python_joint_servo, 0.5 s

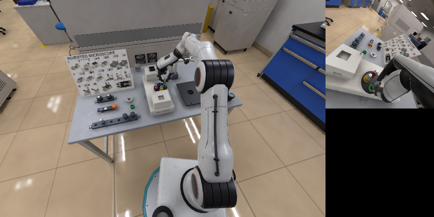R joints -6 44 62 12 91 -125, 703 210 860, -1 1 -100, -8 100 1, 8, tips 21 45 176, 22 84 178, 10 65 89, -15 60 79, -31 60 72. Torso joints 377. Base. Camera 16 163 1434, 59 5 -80, 9 -100 0
arm.servo_j([-0.111, 0.762, 1.088, 0.208, 1.591, -2.186])
arm.gripper.move(0.008)
arm.move_thumb(0.021, 0.045, 0.176)
arm.move_index(0.022, 0.084, 0.178)
arm.move_middle(0.010, 0.065, 0.089)
arm.move_ring(-0.015, 0.060, 0.079)
arm.move_little(-0.031, 0.060, 0.072)
torso.move(0.377)
base.move(0.000, 0.000, 0.000)

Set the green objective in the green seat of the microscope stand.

arm.servo_j([-0.112, 0.765, 1.100, 0.215, 1.568, -2.189])
arm.gripper.move(0.000)
arm.move_thumb(0.022, 0.059, 0.173)
arm.move_index(0.024, 0.071, 0.173)
arm.move_middle(0.009, 0.065, 0.089)
arm.move_ring(-0.015, 0.060, 0.080)
